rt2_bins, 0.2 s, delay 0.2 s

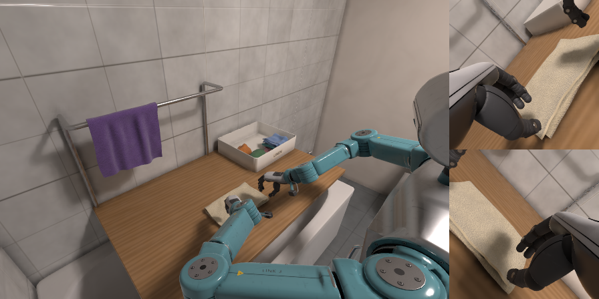R 552 -101 86, 24 4 -97, 96 16 24, 30, tips 15 24 124, 22 69 125, 4 69 125. L 552 104 87, 23 -9 -97, -90 37 -24, 30, tips 15 -25 124, 21 -69 125, 4 -70 126. Base. Camera 109 539 762, 64 -57 -51, -67 -74 -1

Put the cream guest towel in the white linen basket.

0 135 131 119 128 128 118 134 128 128 128 128 128 128 128 128 128 133 125 119 128 128 125 134 128 128 128 128 128 128 128 128 128 128 128 128
